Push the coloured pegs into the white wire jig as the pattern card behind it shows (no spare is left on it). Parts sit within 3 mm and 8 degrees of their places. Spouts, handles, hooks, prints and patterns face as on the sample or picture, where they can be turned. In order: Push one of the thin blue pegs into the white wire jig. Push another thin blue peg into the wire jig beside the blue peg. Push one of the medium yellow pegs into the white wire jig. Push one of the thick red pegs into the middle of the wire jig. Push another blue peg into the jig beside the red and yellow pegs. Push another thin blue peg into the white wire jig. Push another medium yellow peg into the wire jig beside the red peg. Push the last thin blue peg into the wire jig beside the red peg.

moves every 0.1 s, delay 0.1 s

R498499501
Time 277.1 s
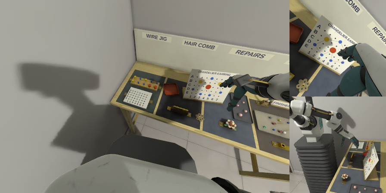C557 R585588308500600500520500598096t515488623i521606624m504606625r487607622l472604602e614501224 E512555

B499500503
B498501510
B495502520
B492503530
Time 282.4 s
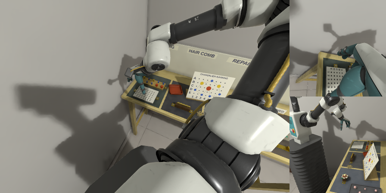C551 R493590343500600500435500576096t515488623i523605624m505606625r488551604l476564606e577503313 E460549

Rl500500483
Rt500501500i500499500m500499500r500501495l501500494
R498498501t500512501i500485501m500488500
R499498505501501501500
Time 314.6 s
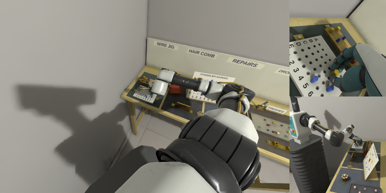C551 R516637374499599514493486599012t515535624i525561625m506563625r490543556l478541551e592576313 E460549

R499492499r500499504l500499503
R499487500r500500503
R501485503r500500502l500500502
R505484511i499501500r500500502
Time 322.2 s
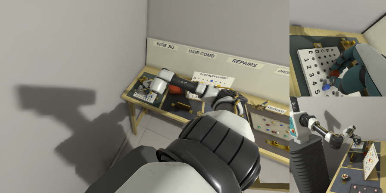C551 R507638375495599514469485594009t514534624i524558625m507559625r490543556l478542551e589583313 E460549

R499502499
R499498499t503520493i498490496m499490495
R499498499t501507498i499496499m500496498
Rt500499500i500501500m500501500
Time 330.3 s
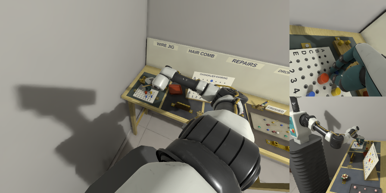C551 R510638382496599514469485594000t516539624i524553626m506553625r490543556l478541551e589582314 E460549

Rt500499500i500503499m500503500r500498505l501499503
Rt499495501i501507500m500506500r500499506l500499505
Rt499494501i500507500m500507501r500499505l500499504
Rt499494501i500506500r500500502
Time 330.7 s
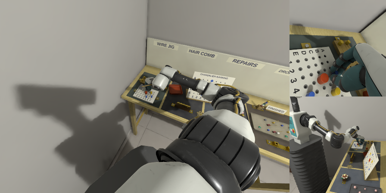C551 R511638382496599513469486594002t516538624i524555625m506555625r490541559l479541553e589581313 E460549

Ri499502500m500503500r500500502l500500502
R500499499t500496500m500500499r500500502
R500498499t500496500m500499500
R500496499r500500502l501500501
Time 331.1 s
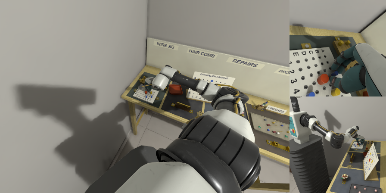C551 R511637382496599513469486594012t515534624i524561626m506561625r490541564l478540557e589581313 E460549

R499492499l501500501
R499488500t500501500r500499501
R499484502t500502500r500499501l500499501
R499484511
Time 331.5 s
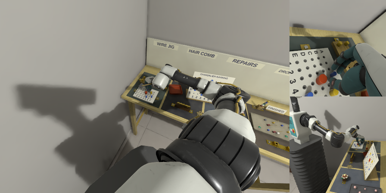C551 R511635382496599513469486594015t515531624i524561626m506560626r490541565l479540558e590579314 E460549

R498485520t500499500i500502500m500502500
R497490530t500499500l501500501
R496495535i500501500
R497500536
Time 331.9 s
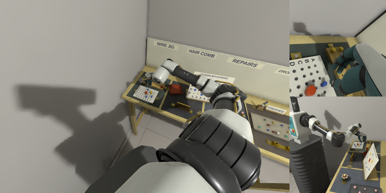C551 R510630389496599513469486594015t515531624i524562626m506561626r490540566l478539559e587581316 E460549

R497502533
R498506523
R498509512
R499510504
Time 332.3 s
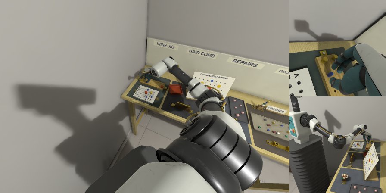C551 R509631402496599513469487594016t515531624i523562626m506562626r490540566l479539560e577591318 E460549

R500509501
R500508499
R500506498
hold
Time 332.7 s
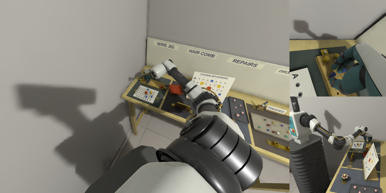C551 R509636403496599513469486594016t515531624i523562626m506562626r490540566l479539560e575594317 E460549

hold
hold
Rt500505500i500495500m500494500
hold
Rt500505500i500494500m500494500
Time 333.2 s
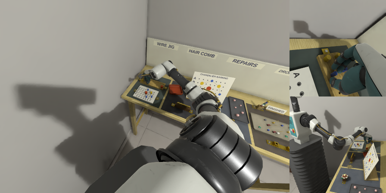C551 R509637403496599513469486594014t515532624i524561626m506561626r490540566l479539560e575594317 E460549

Rt500505500i500494500m500494500
Rt500504500i500494500m500494500
Rt500501499i500498499m500499499
Rt501505498i499498499m500498498r500500499l500500499
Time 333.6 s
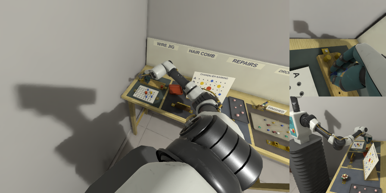C551 R509637403496599513469486594003t515537625i524555626m506554627r490540566l479539560e575594317 E460549

Rt501508497i499498498m500498497r500500497l500500497
Ri499497499m500497499
R499495499i499496499m500497499r500500497l501500497
R499491499r500500497l501500498
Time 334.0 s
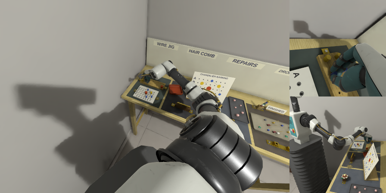C551 R509637403496599513469486594002t515538624i524555625m506554625r490540564l479539557e575594317 E460549

R499485498l500500498
R498482495i499496498r500500497l500500498
R492481484500499500500
R485483471500498500500r500501498l500501498
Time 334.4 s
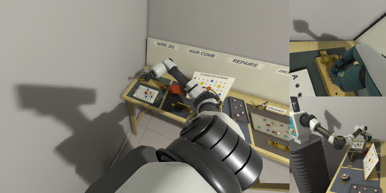C551 R509633403496599513469486594001t515538624i524554626m507554626r490540561l479539555e576592318 E460549

R478489459500497500500
R475494454500497500500
R474499453500497500500r500501498l500501499
R475502456500497500500
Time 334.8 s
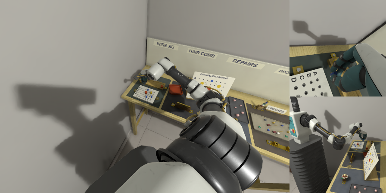C551 R503628391495599514466486593001t515538624i524555625m507554626r490541559l479540553e579591316 E460549

R482505467499497500500
R489507481
R495509492
R498509497500500500500
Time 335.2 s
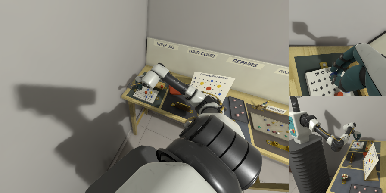C551 R494630376495599513463486592001t515538624i524555625m507554626r490541557l478541552e578596313 E460549

R500507499
R500504499
hold
R499500499
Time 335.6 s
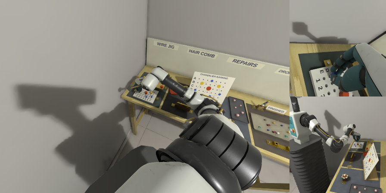C551 R494634375495599513463486592001t515538624i524555625m507554626r490541557l478541552e577599311 E460549

hold
hold
hold
R500499500
R500500501
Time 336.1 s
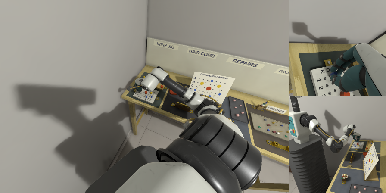C551 R494634375495599513463486592001t515538624i524555625m507554626r490542557l478541552e577599311 E460549

hold
R500500499
R500500499
R500501499
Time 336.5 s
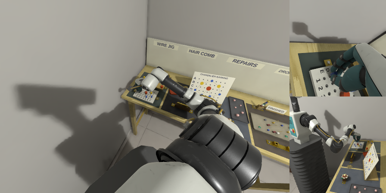C551 R494635376495599513463486592001t515538624i524555625m507554626r490541557l478541552e577599311 E460549

R499502499
R499503499
hold
hold
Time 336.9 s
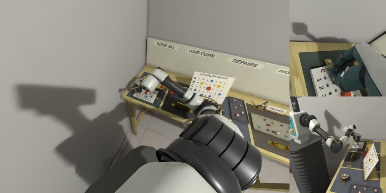C551 R494636376495599513463486592001t515538624i524555625m507554625r490541557l478541552e577600311 E460549

hold
R499502499t500508498m499496498r499501499
R499504499l500500499
R499506499
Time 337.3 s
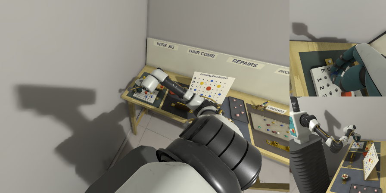C551 R494636376495599513463486592001t515538624i524554625m506554625r490542557l478541552e577600311 E460549

R500506500i499495499r500501499
R500506500
Ri499495498l500501500
hold
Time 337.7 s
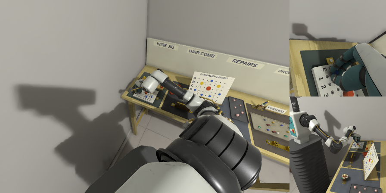C551 R494638376494599513463485592000t514539624i524554626m506552624r490543556l478541551e576601310 E460549

hold
R499500500
R499498499t501505499i499496499m500498500
R499497499t500502500i500499500m500499500
R499498499t500499500i500501500m500501500
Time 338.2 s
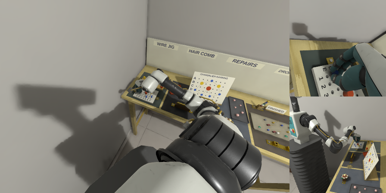C551 R494638376495599513463486592000t515539624i524555626m506553625r490543556l478542551e576601310 E460549

Rt500497500i500503500m500503500
Rt500496499i500504499m500504499
Ri500503500m500504500
Rt500498500
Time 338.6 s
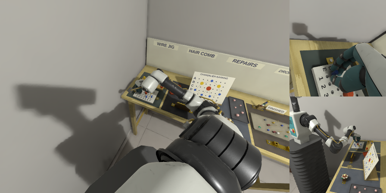C551 R494638376495599513463486592006t514536624i524558625m506556624r490543556l478542551e576601310 E460549

hold
Ri500501500m500502501r500499502l500499501
R500494499m500502500r500500503l501497503
R500489500r500500503
R499485501497500498500t500499500r500500503l501498503
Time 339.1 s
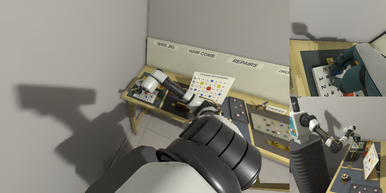C551 R494637376495599513463486592010t514534624i524560626m506558625r490542558l478541552e577600310 E460549

R498486502493500497500i499500500m501501500r500498506l501499503
R496490506490500496500r500497504l501500502
R495496510489500496500r500498503l501500502
R495500510491500496500r500500502l500500502
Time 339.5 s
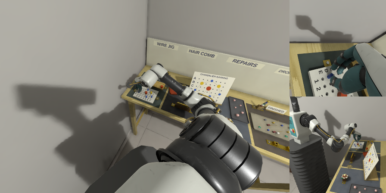C551 R494633376497600507463492592011t514534624i524560626m506559625r490541563l479539556e573600314 E460549

R497502506494500497500r500500502
R498502502497500498500l500500502
R499503500
R500504499
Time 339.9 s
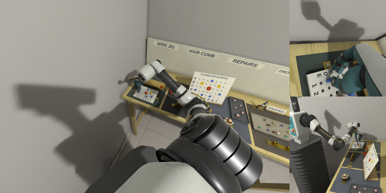C551 R493634379502600495463505593011t514534624i523560626m507560625r490540566l478539558e565603316 E460549

R500505499
R501508499t501500501
R500509499
R501510500
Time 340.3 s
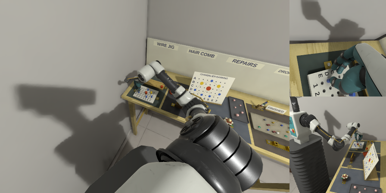C551 R492634380502600495462505593012t514533624i523560626m507560625r490540566l479539559e565603316 E460549

R501511500
hold
hold
R500505500
R500499500
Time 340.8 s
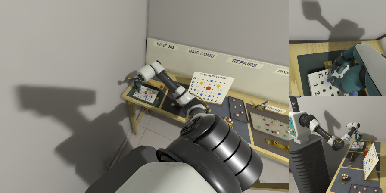C551 R492634380502600495462505592011t515534624i523560626m507560625r490540566l479539559e565603317 E460549

R500497500t501498501
R500495500t501498500
R500492499t500499500
R500489502501500501500
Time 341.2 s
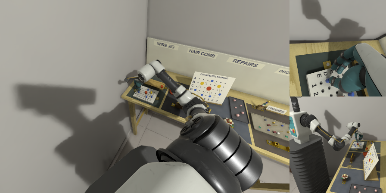C551 R493634379502600495463506593012t516533625i523560626m507560625r490540566l479539559e565603316 E460549

R503489513503502501500t499501500
R507491526506503502500t499497500i500504500m500505501
R510494538508504502500
R512496544509505503500m500504500
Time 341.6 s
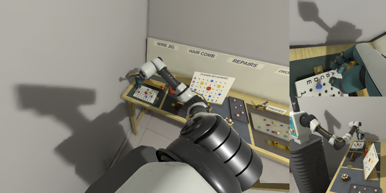C551 R494630387500600500465500594016t515531625i523562626m507562625r490540566l479539559e565601318 E460549

R512499545509505503500
R512502542509505503500
R508506529506503502500
R504509517504502501500
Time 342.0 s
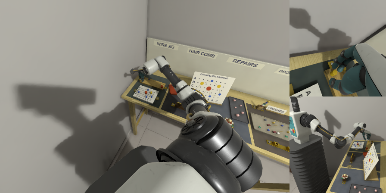C551 R499631405497599511471489595020t515529625i523564626m507565625r490540566l479539559e564599320 E460549

R501510506
R501510501
R500509498
R500506498
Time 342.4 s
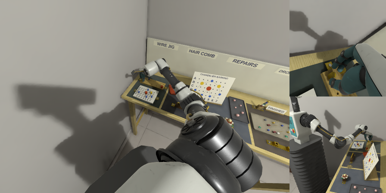C551 R500636408497599513472487595020t515529625i523564626m507565625r490540566l479539559e562600320 E460549

hold
hold
hold
Rt500508499i500494500m500495500
hold
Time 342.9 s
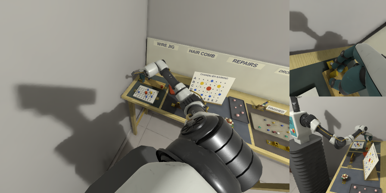C551 R500637408497599513472486595020t515529625i523564626m507565625r490540566l479539559e562601319 E460549

Ri500494500m500495500
Rt500504500i500494500m500495500
Rt500499500i500499499m500495500
Rt500502499i500497499m500499499
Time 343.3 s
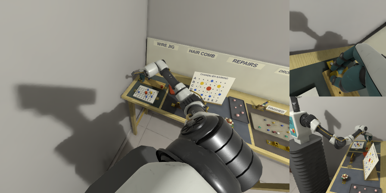C551 R500637408497599513472486595008t515535625i524558626m507559626r490540566l479539559e562601319 E460549

Rt501508497i499496498m499498498r500500499l500501499
Rt502514495i499494498m499497497r500500497l501500497
Rt501511497i499496499m500497499l501501497
R499495499t501509497i499495498m500497499r500500497
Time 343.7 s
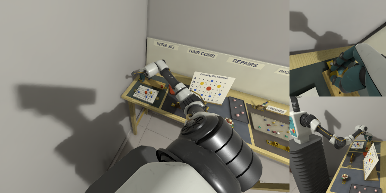C551 R500637408497599513472486595006t515536624i524557625m506558625r490540565l478539558e562601319 E460549

R499490499r500500497l501501498
R500485498l500500498
R500482495r500500497l500500498
R501482484500501501500
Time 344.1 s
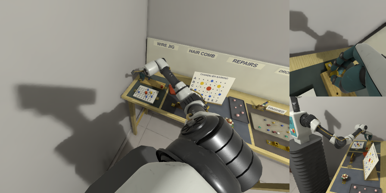C551 R500634408497599513472486595006t515537624i524557625m506558625r490540561l479540554e562600320 E460549

R501483473t501509497i499494498m500496498r500501497l500501498
R502488461500501500500t501510497l500501498
R502493456500502500500t502511497i498493498r500501498
R503499454t502513496m500495498r500501498l500501499
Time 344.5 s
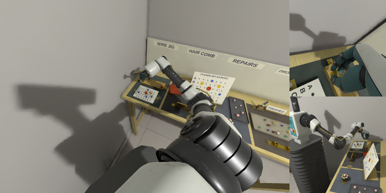C551 R500629399496599514474486595006t515537624i524557625m506558625r490541558l478541552e570597318 E460549

R502502458500502500500l500501499
R501505469i499492497r500501499
R500507482r499502499
R500509493
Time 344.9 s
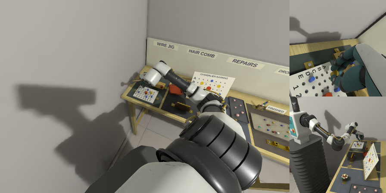C551 R501630383496599514476485596005t515537624i524557625m506558625r490542556l478542551e579593315 E460549

R500509497
R500507499
R499505499
hold
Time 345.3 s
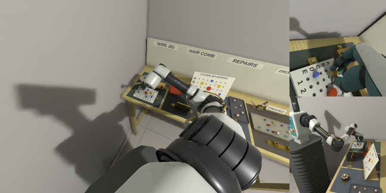C551 R501634381496599514476486596005t515537624i525557625m506558625r490543556l478542551e580594313 E460549

hold
hold
R500499499
R500501499
R500502499
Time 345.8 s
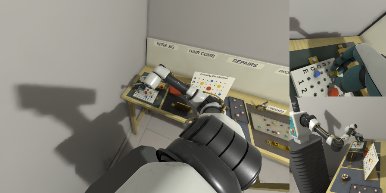C551 R501634381496599514476486596005t515537624i525557625m506558625r490543556l478542551e579595313 E460549

R499502499
R499502499
R499502499
R500502499
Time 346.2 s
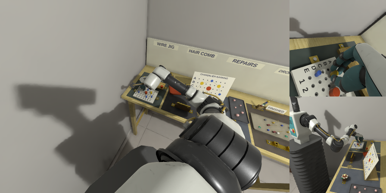C551 R501636381496599514476486596005t515537624i525557625m506558625r490543556l478542551e579596312 E460549

hold
hold
hold
R499501499t503516494i497491497m499493497
R499503499t503517493i497490496
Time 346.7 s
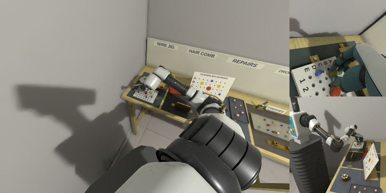C551 R501636381496599514476486596005t515537624i525557625m506558625r490543556l478542551e579596312 E460549

R499504499
R500505500m500493497
R500505500
R500506500
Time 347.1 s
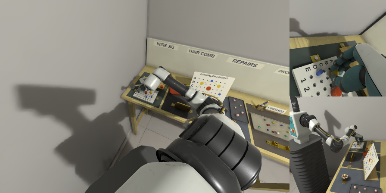C551 R501637382496599514476485596004t515538623i524557625m505558624r490543556l478542551e579597312 E460549

hold
R500505499
hold
hold
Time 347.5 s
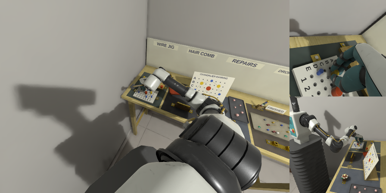C551 R501638382496599514476485596004t515539623i524557625m506558624r490543556l478542551e579597312 E460549

R500501500
R499498499t502512496i498492497m500494498
R499498499t500504499i499497499m500498499
Rt500499500i500501500m500501500
Rt500497500i500503500m500503500
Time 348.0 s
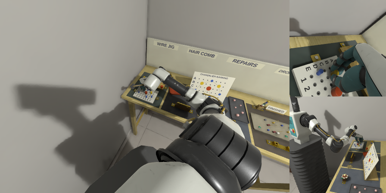C551 R501637381496599514476486596005t515538623i524557625m506558625r490543556l478542551e579597311 E460549

hold
hold
hold
R499495499
R500491499
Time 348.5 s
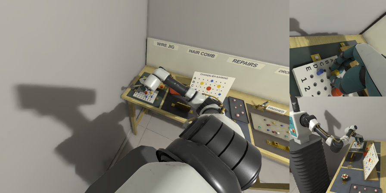C551 R501638381496599514476486596010t515535623i524560625m506561625r490543556l478542551e579597311 E460549

R500487500
R501485503
R504484512t500498500i500502500r500499502l500500502
R508486522500501500500t500497501r500498506l501498505
